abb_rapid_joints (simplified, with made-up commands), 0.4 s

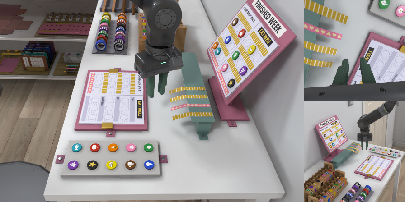R joints 0 51 76 0 53 72, 621 -63 92, 0 0 -100, -95 -31 0, 22. Torso joints 479. Camera 482 -629 564, 17 73 -66, 98 -18 5
MoveAbsJ [-0.2,50.5,76.0,0.2,53.5,72.0], v10, fine, tool0;
g_MoveTo 21.9;
Set_torso [478.9];

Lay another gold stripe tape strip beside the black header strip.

MoveAbsJ [-1.1,51.6,70.3,0.2,58.2,54.7], v100, fine, tool0;
